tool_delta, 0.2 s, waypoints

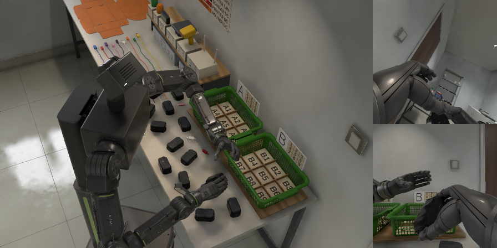R 136 1395 983, 37 50 78, 82 -57 -3, 74, tips 12 -4 105, 18 83 105, 3 83 106, -11 80 102, -24 78 91. L 174 1314 1044, -27 1 -96, -83 50 24, 66, tips 13 0 105, 18 -79 106, 3 -79 105, -10 -79 102, -24 -80 90. Base. Camera 2370, 1 73 68, 100 -1 0

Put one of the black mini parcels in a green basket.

R496526451489533511485t501520502i499489501m500493499r500498500 L496492520503500500499t500500500i500500500m500500500r500500500 B500500500
